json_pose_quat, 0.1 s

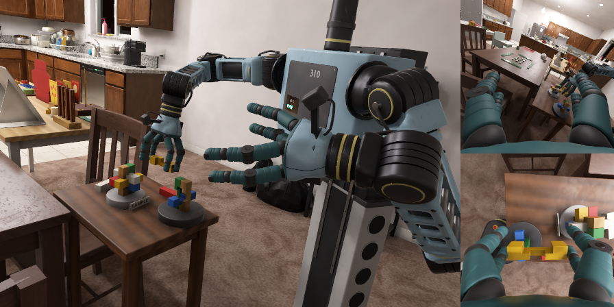R 428 -206 923, 20 10 -98, 49 -87 1, 89, tips 18 -53 131, 19 53 131, -19 54 131, -19 -54 131. L 406 268 1125, 65 -76 -7, -69 -63 36, 112, tips 19 66 131, 19 -66 131, -19 -66 131, -19 66 131. Base. Camera 602 697 1251, -38 -88 -30, -92 36 11
{"right": {"position": [0.428, -0.206, 0.923], "rotation": [0.022, -0.961, -0.254, -0.109], "gripper": 0.089, "thumb": [0.018, -0.053, 0.131], "index": [0.019, 0.053, 0.131], "middle": [-0.019, 0.054, 0.131], "ring": [-0.019, -0.054, 0.131]}, "left": {"position": [0.406, 0.268, 1.125], "rotation": [0.393, 0.709, -0.181, 0.557], "gripper": 0.112, "thumb": [0.019, 0.066, 0.131], "index": [0.019, -0.066, 0.131], "middle": [-0.019, -0.066, 0.131], "ring": [-0.019, 0.066, 0.131]}, "base": [0.000, 0.000, 0.000]}

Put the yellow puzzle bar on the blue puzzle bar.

{"right": {"position": [0.372, -0.189, 0.911], "rotation": [0.026, -0.957, -0.271, -0.104], "middle": [-0.019, 0.048, 0.132], "ring": [-0.019, -0.048, 0.132]}, "left": {"rotation": [0.393, 0.709, -0.180, 0.557]}}
